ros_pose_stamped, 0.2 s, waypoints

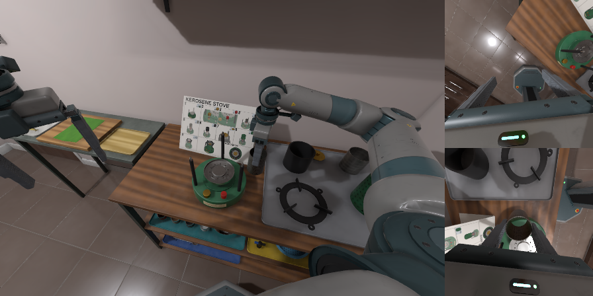R 488 -325 219, -1 0 -100, -72 69 1, 66. L 483 205 396, 0 0 -100, 20 -98 0, 128. Base. Camera 132 -32 689, 67 -27 -70, -37 -93 0
right_pose: {position: {x: 0.4878, y: -0.3246, z: 0.2186}, orientation: {x: 0.393, y: -0.919, z: -0.003, w: 0.004}}
right_gripper: {position: 0.0660}
left_pose: {position: {x: 0.4834, y: 0.2049, z: 0.3961}, orientation: {x: 0.995, y: 0.098, z: -0.001, w: 0.001}}
left_gripper: {position: 0.1280}
base: {forward: 0.0000, left: 0.0000, turn_left: 0.000}

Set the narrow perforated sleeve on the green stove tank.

right_pose: {position: {x: 0.5287, y: -0.2662, z: 0.2305}, orientation: {x: 0.478, y: -0.879, z: -0.003, w: -0.001}}
right_gripper: {position: 0.0558}
left_pose: {position: {x: 0.4834, y: 0.2048, z: 0.3961}, orientation: {x: 0.995, y: 0.098, z: -0.001, w: 0.002}}
base: {forward: 0.0001, left: 0.0000, turn_left: 0.001}
